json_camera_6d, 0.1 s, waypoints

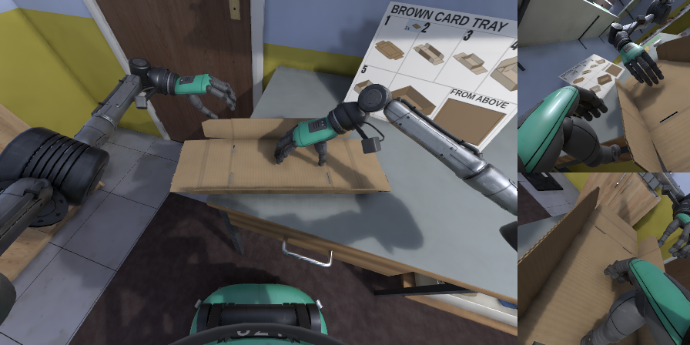R 114 -32 524, -4 56 83, -100 -9 1, 96, tips 15 -12 123, 21 106 124, 4 106 125, -13 107 121, -28 104 102. L -109 -184 565, 59 47 66, -81 30 50, 55, tips 15 -12 124, 21 -82 125, 4 -82 125, -13 -83 122, -28 -84 109. Base. Head 0 44. Camera 1217, 0 -56 -83
{"right": {"position": [0.114, -0.032, 0.524], "rotation": [-0.077, 0.826, -0.558, -0.996, -0.087, 0.009], "gripper": 0.096, "thumb": [0.015, -0.012, 0.123], "index": [0.021, 0.106, 0.124], "middle": [0.004, 0.106, 0.125], "ring": [-0.013, 0.107, 0.121], "little": [-0.028, 0.104, 0.102]}, "left": {"position": [-0.109, -0.184, 0.565], "rotation": [-0.033, 0.830, -0.556, -0.809, 0.305, 0.503], "gripper": 0.055, "thumb": [0.015, -0.012, 0.124], "index": [0.021, -0.082, 0.125], "middle": [0.004, -0.082, 0.125], "ring": [-0.013, -0.083, 0.122], "little": [-0.028, -0.084, 0.109]}, "base": [0.000, 0.000, 0.000], "head": [0.001, 0.767]}

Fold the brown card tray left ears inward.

{"right": {"position": [0.114, -0.027, 0.532], "rotation": [-0.076, 0.833, -0.548, -0.996, -0.085, 0.008], "gripper": 0.096, "thumb": [0.015, -0.012, 0.123], "index": [0.022, 0.106, 0.124], "middle": [0.003, 0.106, 0.125], "ring": [-0.013, 0.106, 0.121], "little": [-0.028, 0.104, 0.103]}, "left": {"position": [-0.113, -0.176, 0.559], "rotation": [-0.032, 0.830, -0.556, -0.809, 0.305, 0.503], "gripper": 0.054, "thumb": [0.014, -0.013, 0.124], "index": [0.021, -0.082, 0.125], "middle": [0.004, -0.082, 0.125], "ring": [-0.013, -0.082, 0.122], "little": [-0.028, -0.084, 0.109]}, "base": [0.000, 0.000, 0.000], "head": [-0.007, 0.766]}
